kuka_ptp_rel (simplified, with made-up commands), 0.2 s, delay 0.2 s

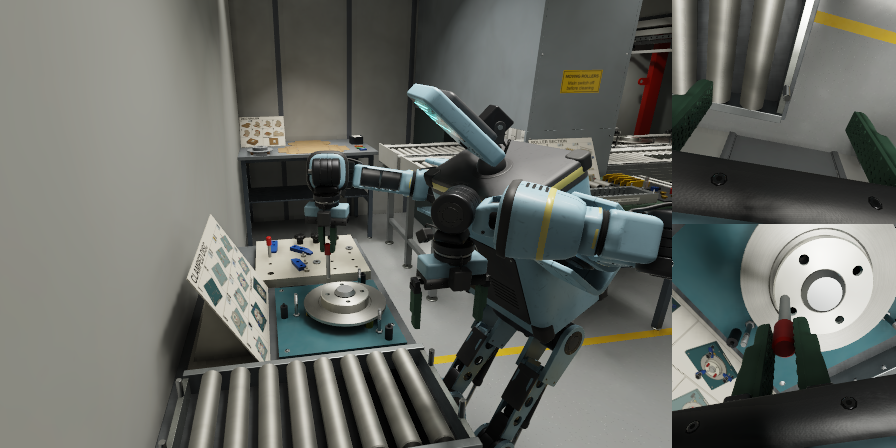R joints 122 35 -80 99 98 -103 11, 494 -159 179, 0 0 -100, -82 58 0, 17. L joints 151 55 -111 113 -68 91 -50, 438 279 198, 0 1 -100, -97 23 0, 110. Torso joints 427. Base. Camera 886 806 622, -37 -86 -34, -92 40 -1

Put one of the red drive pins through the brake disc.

R: PTP_REL {A1 -0.48, A2 -3.89, A3 -0.03, A4 -0.48, A5 -0.59, A6 0.57, A7 1.13}
R: GRIP(7.2)
L: PTP_REL {A1 0.06, A2 -0.05, A3 0.04, A4 -0.05, A5 0.04, A6 0.05, A7 0.00}
